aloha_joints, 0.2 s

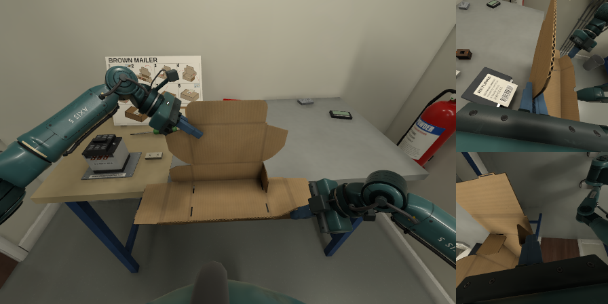R joints 2 56 -15 129 -112 70 -53, 373 -203 900, 29 49 -82, -95 3 -32, 0. L joints 69 29 -56 77 -77 76 -51, 551 47 1048, 1 -74 -67, -100 0 -1, 2. Torso joints 417. Base. Head -4 41. Camera 112 -6 1353, 75 -5 -65, -7 -100 0
[1.208, 0.512, -0.974, 1.346, -1.352, 1.326, -0.886, 0.02, 0.041, 0.978, -0.259, 2.251, -1.963, 1.213, -0.933, 0.00, 0.417, 0.000, 0.000, 0.000, -0.069, 0.715]

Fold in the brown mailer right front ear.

[1.196, 0.508, -0.980, 1.339, -1.352, 1.323, -0.885, 0.00, 0.312, 0.851, -0.419, 2.202, -2.036, 1.420, -0.806, 0.00, 0.416, 0.000, 0.000, 0.000, -0.070, 0.714]
